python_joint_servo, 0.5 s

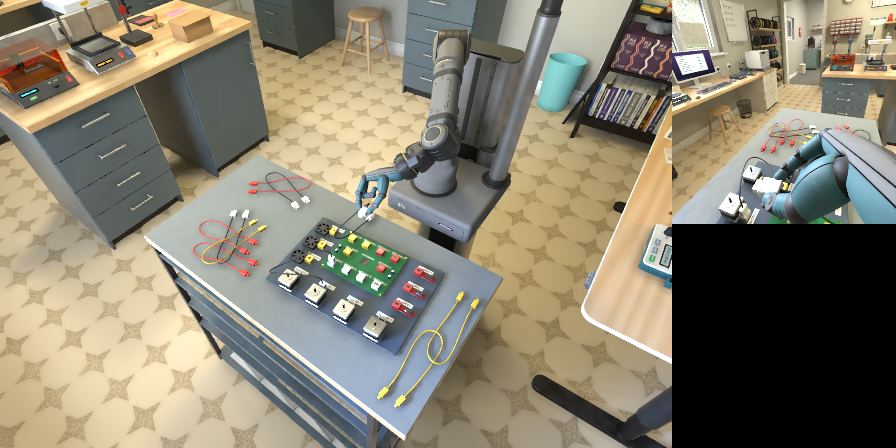R joints -33 -14 -9 124 118 -59 -24, 465 19 1096, 72 9 -68, 7 -100 -6, 6, tips 13 26 104, 13 52 105, 6 37 53. Torso joints 511. Base. Camera 1006 405 1758, -51 -45 -73, -62 78 -5
arm.servo_j([-0.576, -0.248, -0.158, 2.158, 2.063, -1.027, -0.413])
arm.gripper.move(0.006)
arm.move_thumb(0.013, 0.026, 0.104)
arm.move_index(0.013, 0.052, 0.105)
arm.move_middle(0.006, 0.037, 0.053)
torso.move(0.511)
base.move(0.000, 0.000, 0.000)

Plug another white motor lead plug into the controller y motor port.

arm.servo_j([-0.575, -0.253, -0.160, 2.159, 2.063, -1.027, -0.418])
arm.gripper.move(0.000)
arm.move_thumb(0.014, 0.036, 0.101)
arm.move_index(0.015, 0.043, 0.102)
arm.move_middle(0.005, 0.038, 0.053)
